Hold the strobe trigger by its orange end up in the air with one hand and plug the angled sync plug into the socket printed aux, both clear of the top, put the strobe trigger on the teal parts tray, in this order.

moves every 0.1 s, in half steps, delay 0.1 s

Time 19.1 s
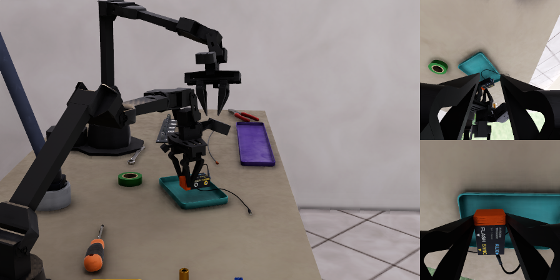C516 R488624581504600501458501591039 L503592629502590457597488479030

R502490507506502499500
R505502504504504501500
R506516502
R507526500
R507526500
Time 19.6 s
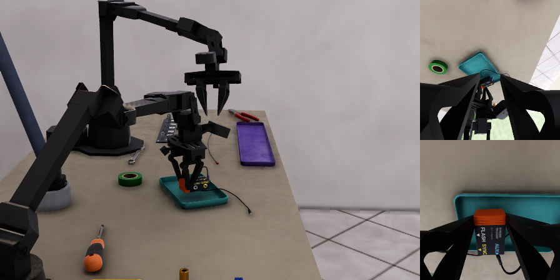C516 R487626581503600501458500591039 L503592629502590457597488479030

R507520500
R506512499503502500500
R506504499
hold
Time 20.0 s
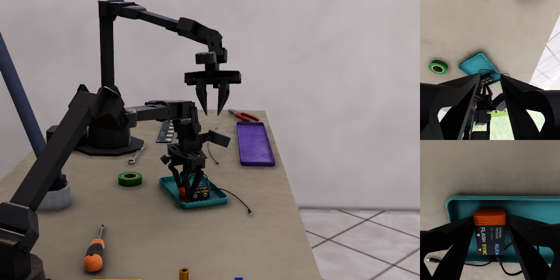C516 R487631581502600501458500591039 L503592629502590457597488479030

hold
R506494499503502500515
R506492499
R504488501
R505476504504502498500
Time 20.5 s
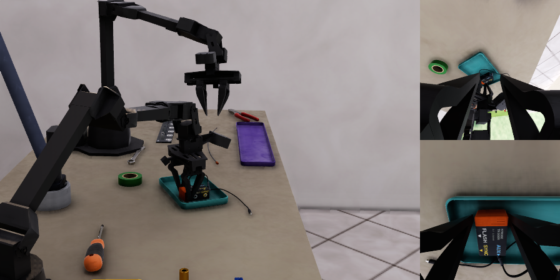C516 R487632581502600502459500591053 L503592629502590457597488479030

R507450508508502496500
R509418512511502496500
R508384506
R504354498512500494500
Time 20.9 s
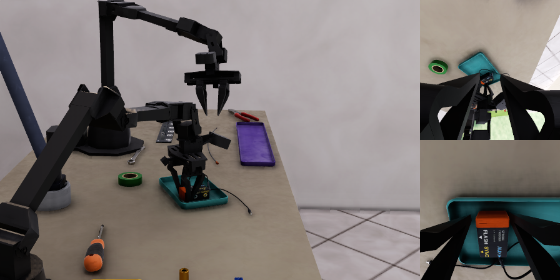C516 R487632580502600501459500591054 L503592629502590457597488479030

R490346473
R475358446
R460372423
R453386412508500496500
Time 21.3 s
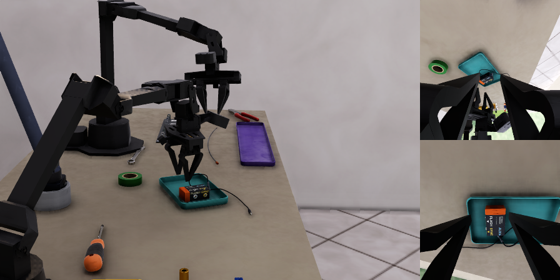C516 R485616577502600502459499591054 L503592629502590457597488479030

R457398418
R464410428
R472426447
R482440464
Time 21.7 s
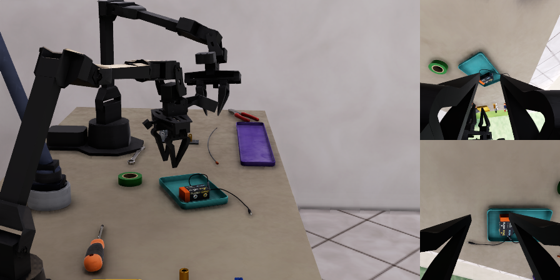C516 R478604564502600503459499591054 L503592629502590457597488479030

R490454480
hold
hold
hold
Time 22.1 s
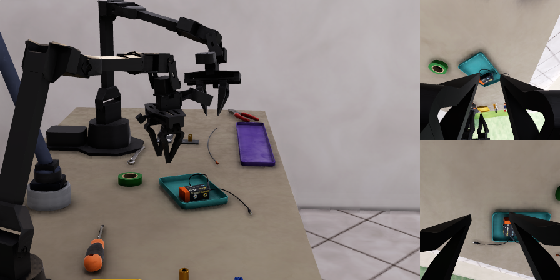C516 R476601560502600503459499591054 L503592629502590457597488479030

hold
hold
hold
hold
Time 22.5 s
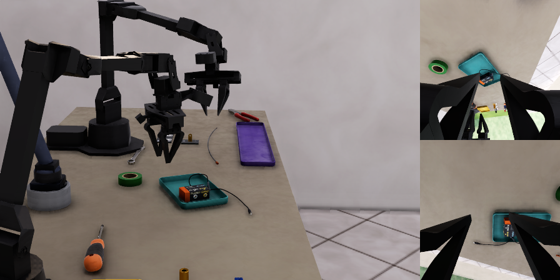C516 R476601559502600502459499591054 L503592629502590457597488479030

hold
hold
hold
hold
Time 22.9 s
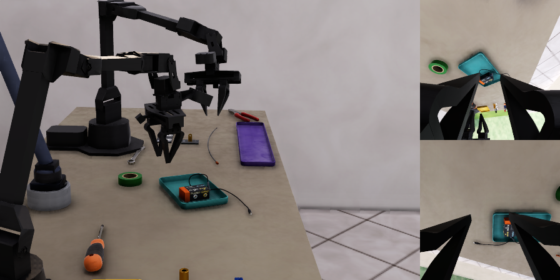C516 R476601559502600502459499591054 L503592629502590457597488479030

done
